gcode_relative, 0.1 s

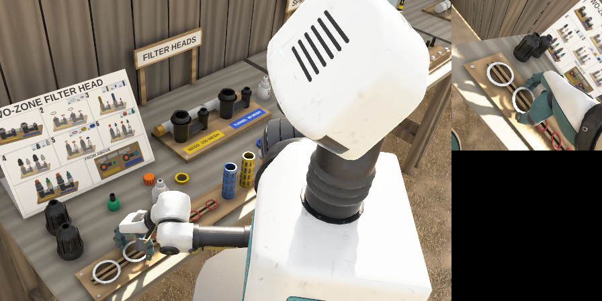R 339 -341 29, 0 0 -100, 94 -33 0, 61, tips 15 8 124, 24 84 125, 6 85 125, -10 41 62, -22 39 56. Base. Camera 87 354 987, 5 -76 -65, -99 -12 6

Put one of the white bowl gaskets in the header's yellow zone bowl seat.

G91 G1 X1.4 Y-11.8 Z12.9 A0.0 B-0.1 C-1.8 S46.4
